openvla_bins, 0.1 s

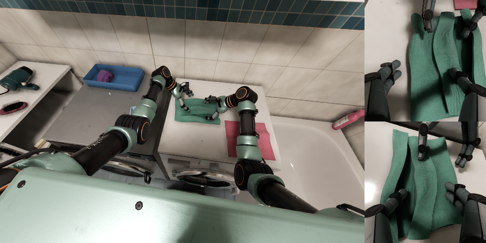R 135 -66 753, -59 17 79, 8 -96 27, 77, tips 0 -46 146, 12 47 147, -12 49 147. L 42 -117 794, 62 46 64, -13 86 -49, 100, tips 0 59 145, 12 -58 147, -12 -58 147. Base. Head 9 57. Camera 1482, 0 -54 -84

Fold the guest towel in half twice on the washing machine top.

128 134 125 128 128 128 60 128 134 126 128 123 127 128 123 127 128 128 128 128 128 128 195 128 128 128 128 128 128 128 128 128 128 128 128 128 128
